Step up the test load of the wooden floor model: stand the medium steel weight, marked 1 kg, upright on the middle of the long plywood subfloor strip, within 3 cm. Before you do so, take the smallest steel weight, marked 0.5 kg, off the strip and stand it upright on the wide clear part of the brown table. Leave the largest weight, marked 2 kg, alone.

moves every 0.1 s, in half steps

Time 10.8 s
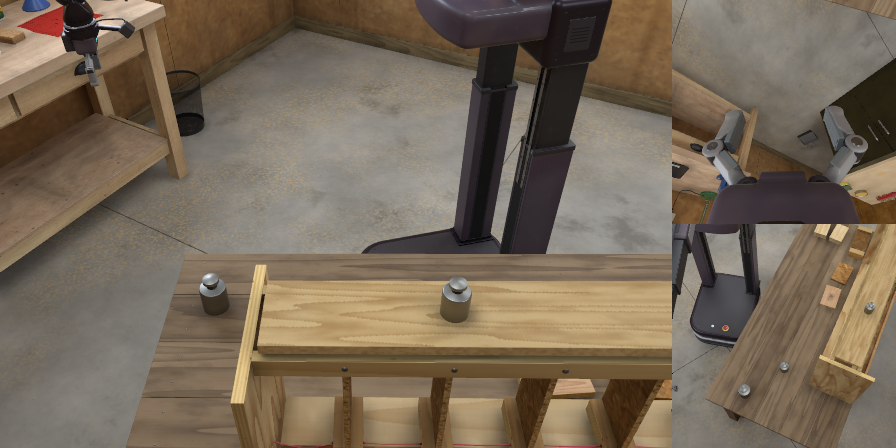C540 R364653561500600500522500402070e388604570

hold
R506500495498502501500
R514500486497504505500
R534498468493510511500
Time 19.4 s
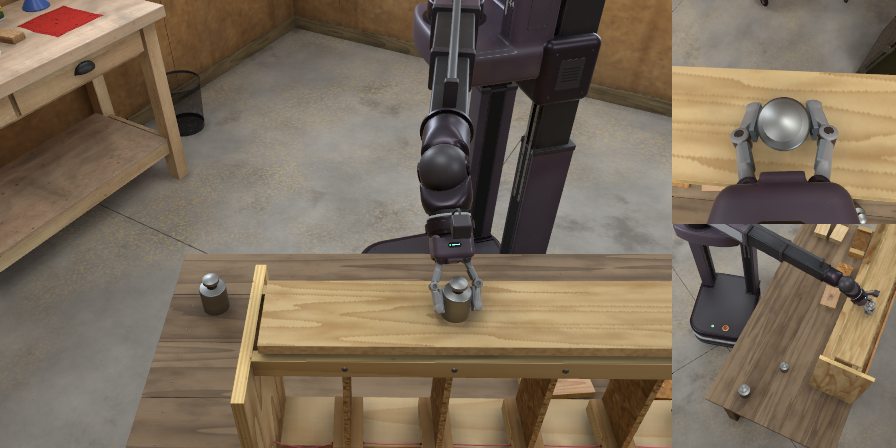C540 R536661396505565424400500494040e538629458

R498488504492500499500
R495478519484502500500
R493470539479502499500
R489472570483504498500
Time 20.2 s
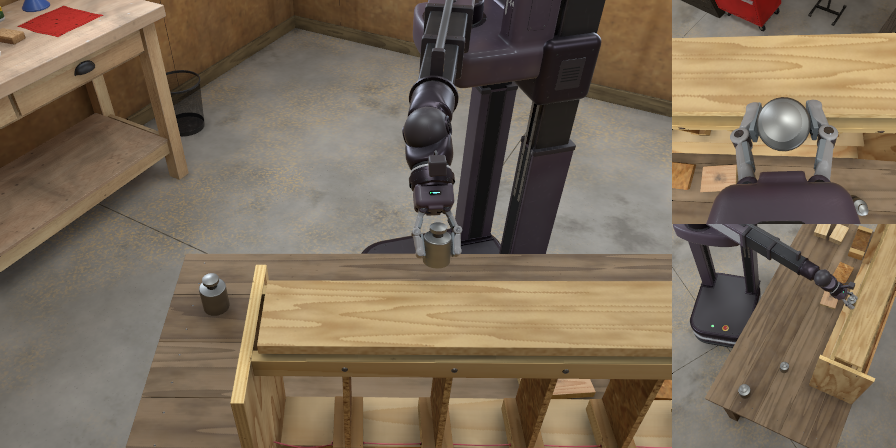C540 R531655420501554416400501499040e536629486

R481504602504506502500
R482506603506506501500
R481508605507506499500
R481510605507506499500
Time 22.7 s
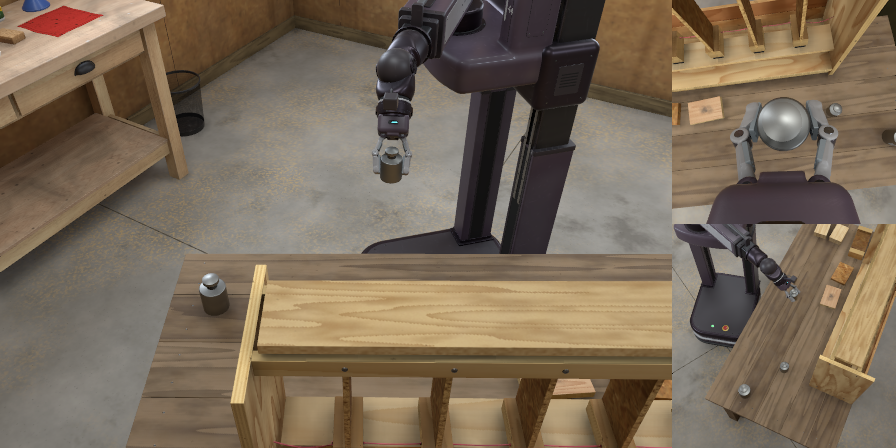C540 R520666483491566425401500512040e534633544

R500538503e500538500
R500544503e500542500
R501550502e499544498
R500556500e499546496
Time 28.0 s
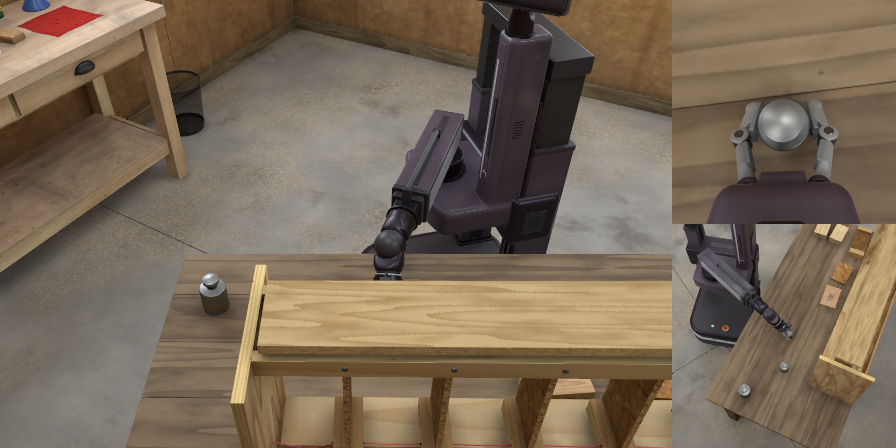C540 R520779483491565425401500512040e534747543

R500502503
hold
hold
R500504500502500499530
hold
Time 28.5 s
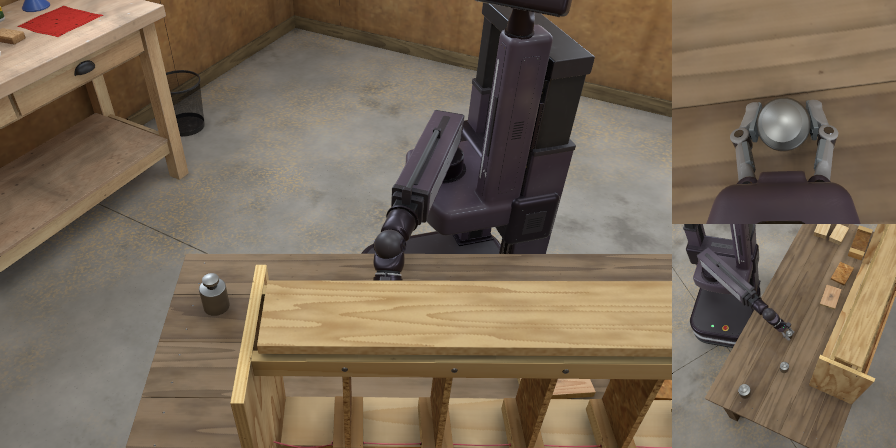C540 R520779484491566425401500512040e534747544

R500502500500500500500
hold
hold
hold
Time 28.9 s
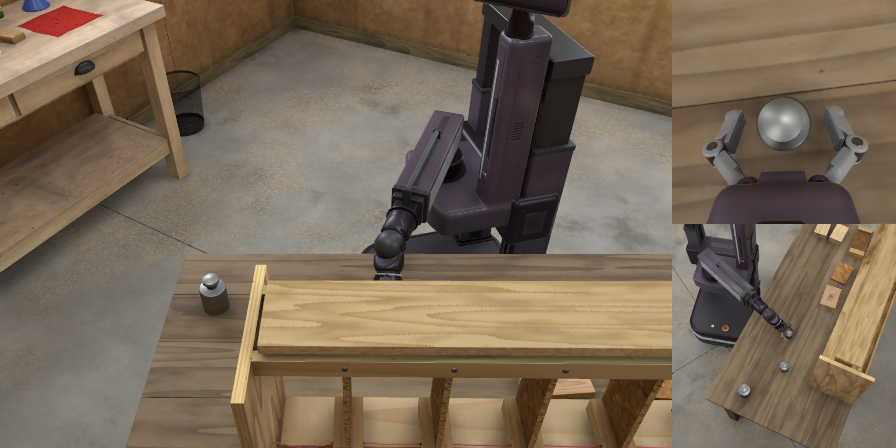C540 R520780484491566425401500512070e534747544

hold
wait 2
R500488500e500488500
R500472500e500472500
R500456500e498460501
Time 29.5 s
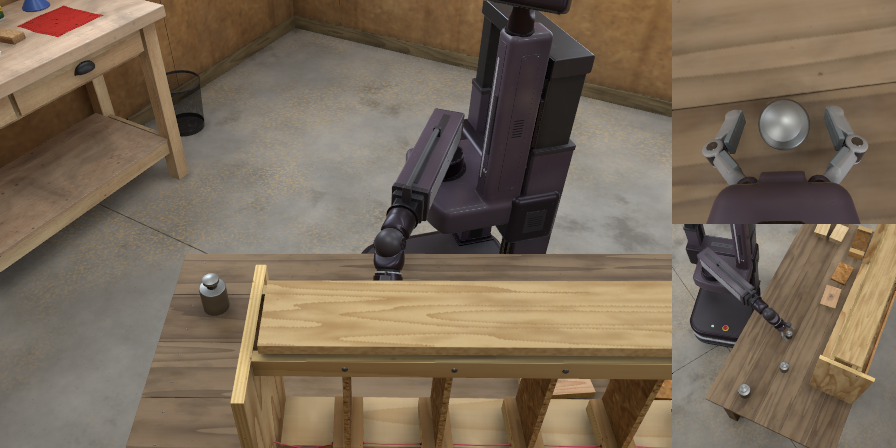C540 R520777484491566425401500512070e534745544

R500448500e500456503
R498450501e498454501
R498458501e499456498
R499474498e499472498
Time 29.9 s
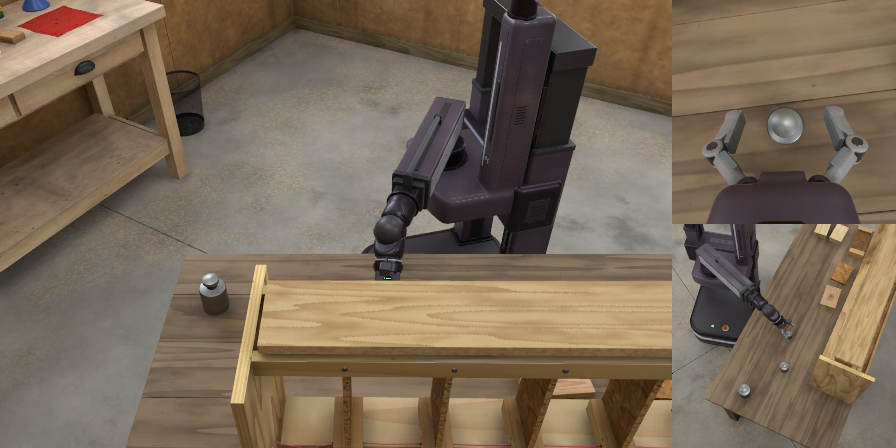C540 R520767484491566425401500512070e534735544

hold
hold
hold
hold
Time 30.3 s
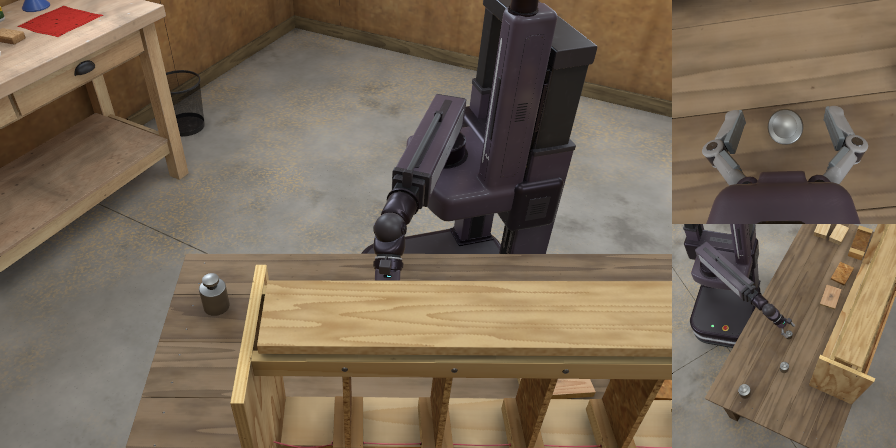C540 R520766483491566425401500512070e534734544

R490498500498502501500
R477494500496504501500
R453490499493506501500
R432486498490508500500
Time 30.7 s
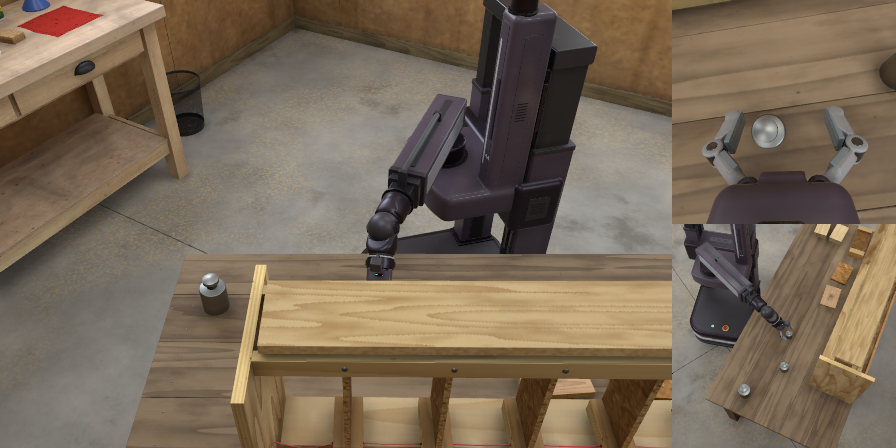C540 R513765483488563423401500515070e530734544

R415486496488512501500
R405486496490514503500
R398490497494516502500
R399494495496514501500
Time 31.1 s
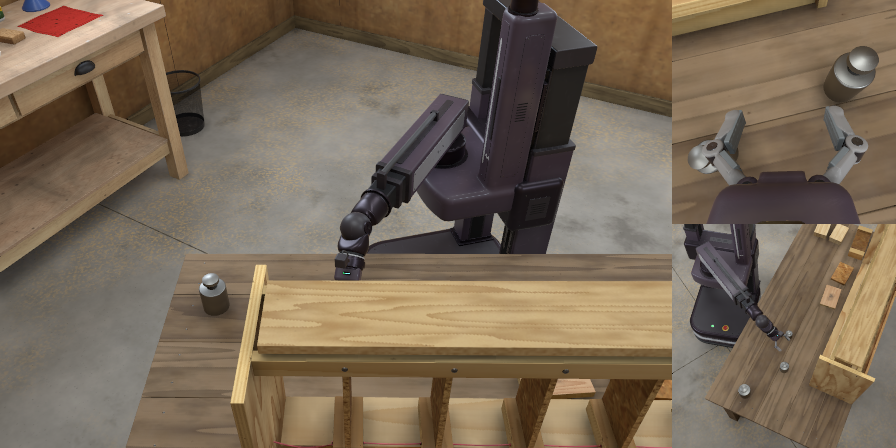C540 R492762483480558421403500525070e517734543

R405496496498514501500
R415498499498514501500
R432500498500510500500
R445500498500508500500
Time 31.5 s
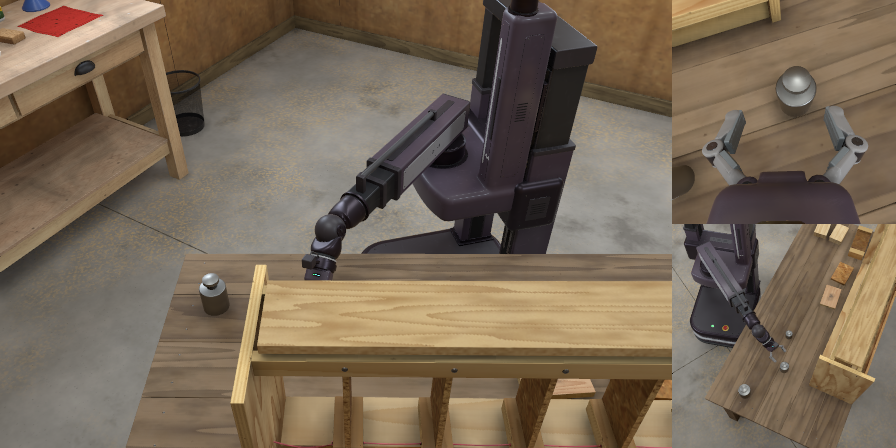C540 R475762482474557422405501533070e504734541

R463500499501506502500
R479500499501504502500
R492500499500502500500
hold
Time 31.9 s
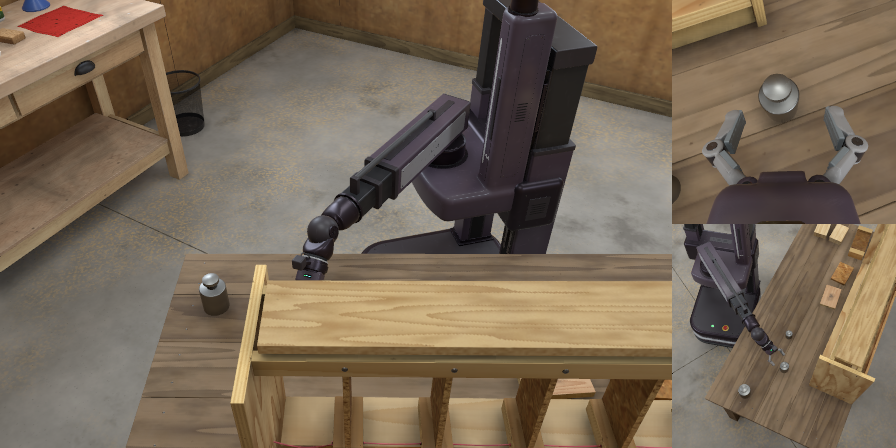C540 R471762482472558423406500535070e500734540

hold
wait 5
R500504500
R500518500e500518500
R500534500e500534500
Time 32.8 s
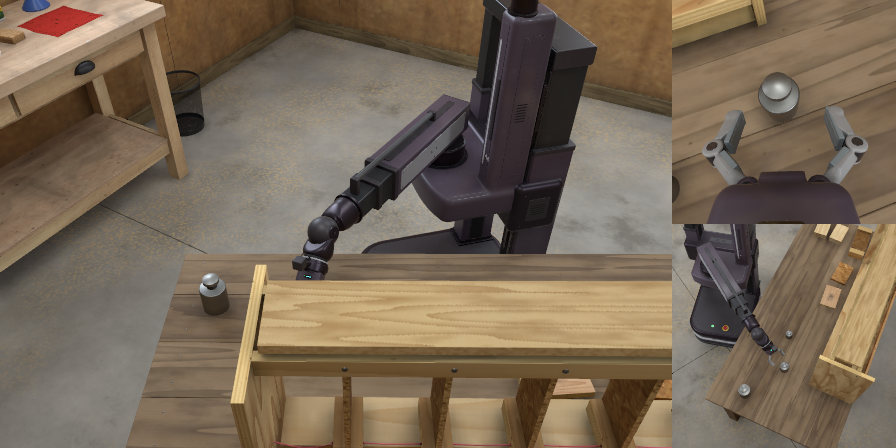C540 R471763482472557423406500535070e500735540

R500548500e500542497
R500550500e500544497
R500546500e500546500
R500532500e501534502
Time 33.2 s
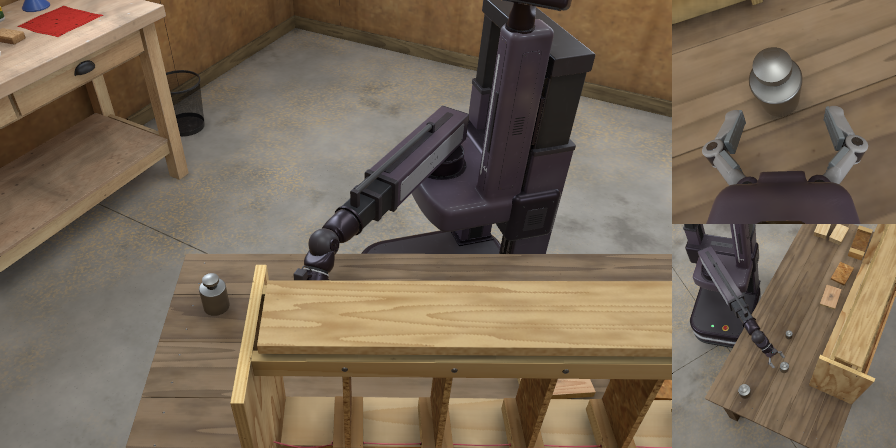C540 R471773482472558423406500535070e500745540

R500514500e501516502
hold
hold
hold
R499500498
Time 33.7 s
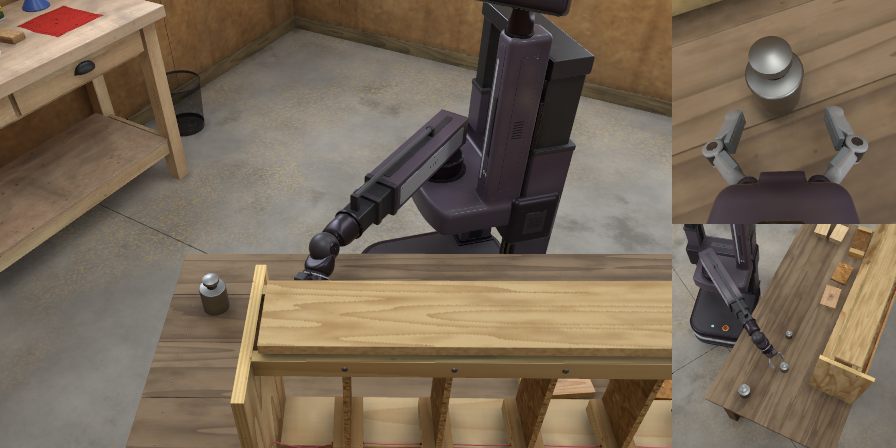C540 R471775482471557423406500535070e500747540

R500502490503500500500
R500506480504500499500
R498508468506498498500
R493510462506498498500
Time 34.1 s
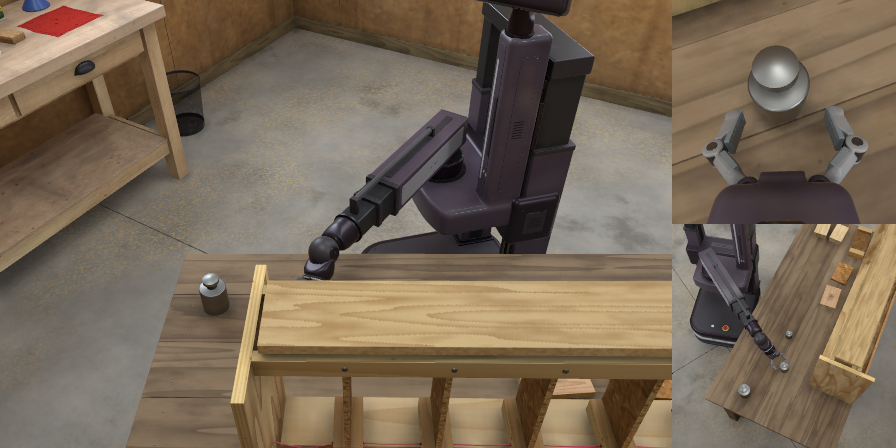C540 R471776478472560425406500534070e499747535

R490508462506500498500
R491506469504500499500
R494504479
R496502488502500499500
